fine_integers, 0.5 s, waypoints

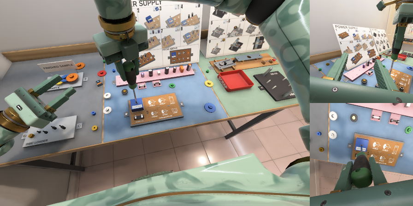R 441 3 207, 1 1 -100, 39 -92 -1, 33. L 453 201 188, 62 -78 9, -76 -63 -15, 55. Base. Head -12 58. Camera 164 -14 463, 52 -11 -85, -21 -98 0
44059,275,20667,-30690,-6249,-216,3283,45286,20117,18819,15825,-9062,18490,5548,0,0,0,-2139,10078

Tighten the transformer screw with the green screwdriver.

44059,15,20313,-29829,9980,-198,0,45313,20088,18834,15824,-9063,18488,5548,4,-1,-4,-2134,10069
